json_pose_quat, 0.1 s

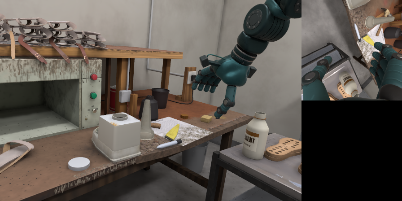R 496 190 233, 42 29 -86, 83 26 49, 93, tips 0 -56 145, 35 56 147, 12 55 147, -12 55 147, -35 54 146. Camera -178 375 383, 97 -1 -24, 1 -100 8
{"arm": {"position": [0.496, 0.190, 0.233], "rotation": [0.093, 0.557, 0.787, 0.248], "gripper": 0.093, "thumb": [0.000, -0.056, 0.145], "index": [0.035, 0.056, 0.147], "middle": [0.012, 0.055, 0.147], "ring": [-0.012, 0.055, 0.147], "little": [-0.035, 0.054, 0.146]}}

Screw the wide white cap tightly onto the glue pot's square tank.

{"arm": {"position": [0.488, 0.244, 0.238], "rotation": [0.097, 0.434, 0.872, 0.204], "gripper": 0.089, "thumb": [0.000, -0.056, 0.144], "index": [0.035, 0.055, 0.147], "middle": [0.012, 0.054, 0.147], "ring": [-0.012, 0.052, 0.147], "little": [-0.035, 0.053, 0.146]}}
